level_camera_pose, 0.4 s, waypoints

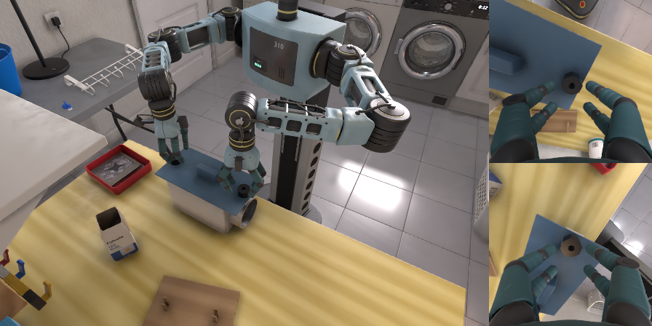R -199 587 656, 8 100 0, 8 0 100, 42, tips 18 -28 131, 19 29 131, -19 28 131, -19 -28 131. L -11 587 521, -1 100 -8, 98 0 -19, 42, tips 18 29 131, 19 -29 131, -19 -28 131, -19 28 131. Base. Camera 756, -1 69 72, 100 1 0
R450647414508600500508500600042t500500500i500500500m500500500r500500500 L497647380499600492598500481042t500500500i500500500m500500500r500500500 B500500500

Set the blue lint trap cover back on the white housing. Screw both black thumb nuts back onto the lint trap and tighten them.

R450647416507600504459499591042r500501500 L499647380502600492596500529042t500501500m500501500
